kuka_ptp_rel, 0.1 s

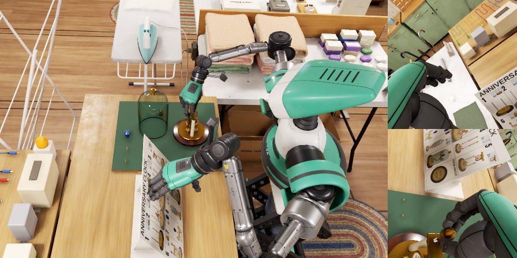R joints 91 104 -94 122 116 -57 -53, 350 -340 201, 1 0 -100, 49 87 0, 13, tips 15 31 124, 24 58 125, 7 60 125, -10 43 56, -22 42 51. L joints 89 53 -36 113 73 -115 45, 436 240 492, 0 0 -100, -100 0 0, 96, tips 15 12 123, 21 -106 124, 4 -106 125, -13 -107 122, -28 -104 102. Torso joints 293. Base. Camera 473 801 1336, -8 -67 -73, -100 4 7

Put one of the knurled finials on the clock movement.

R: PTP_REL {A1 -0.09, A2 0.70, A3 -0.13, A4 0.45, A5 0.05, A6 0.06, A7 -0.37}
R: GRIP(0.0)
L: PTP_REL {A1 0.00, A2 0.03, A3 0.04, A4 0.06, A5 0.04, A6 -0.02, A7 0.03}
